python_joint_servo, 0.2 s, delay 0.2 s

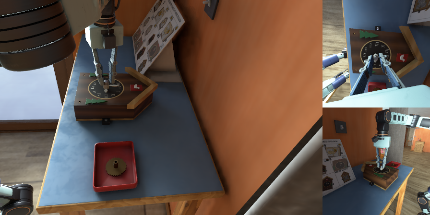R joints 19 75 84 94 -76 84 154, 501 242 109, 0 -1 -100, 98 18 0, 23. Torso joints 358. Camera 426 -377 540, 32 68 -66, 94 -32 13
arm.servo_j([0.330, 1.316, 1.473, 1.643, -1.324, 1.465, 2.679])
arm.gripper.move(0.023)
torso.move(0.358)

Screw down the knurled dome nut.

arm.servo_j([0.335, 1.313, 1.499, 1.640, -1.321, 1.491, 2.678])
arm.gripper.move(0.031)
